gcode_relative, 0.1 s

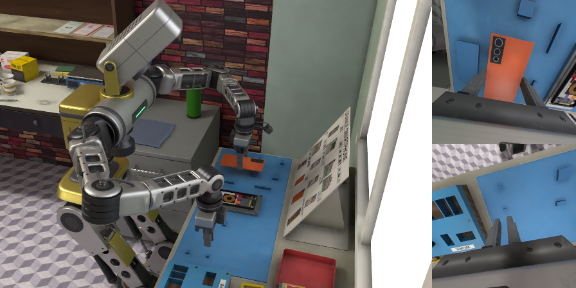R 405 -252 72, 0 0 -100, -1 100 0, 14. L 405 200 47, 0 0 -100, -1 -100 0, 73. Base. Camera 658 -1200 994, -21 82 -53, 97 26 2

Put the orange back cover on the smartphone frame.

T2 G91 G1 X1.8 Y-25.0 Z0.8 A0.0 B0.0 C0.2 S70.9
